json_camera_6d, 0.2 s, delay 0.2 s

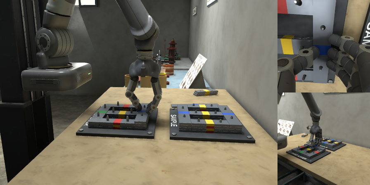R 22 49 927, 0 97 24, 99 2 -11, 16, tips 0 -21 176, 30 18 178, 0 18 178, -30 18 178. Base. Camera 334, -1 -97 -24
{"arm": {"position": [0.022, 0.049, 0.927], "rotation": [0.114, -0.239, 0.964, 0.993, 0.024, -0.112], "gripper": 0.016, "thumb": [0.000, -0.021, 0.176], "index": [0.030, 0.018, 0.178], "middle": [0.000, 0.018, 0.178], "ring": [-0.030, 0.018, 0.178]}, "base": [0.000, 0.000, 0.000]}

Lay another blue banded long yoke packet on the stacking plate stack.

{"arm": {"position": [0.025, 0.029, 0.926], "rotation": [0.130, -0.239, 0.962, 0.992, 0.026, -0.127], "gripper": 0.022, "thumb": [0.000, -0.023, 0.176], "index": [0.030, 0.021, 0.178], "middle": [0.000, 0.022, 0.178], "ring": [-0.030, 0.022, 0.178]}, "base": [0.000, 0.000, 0.000]}
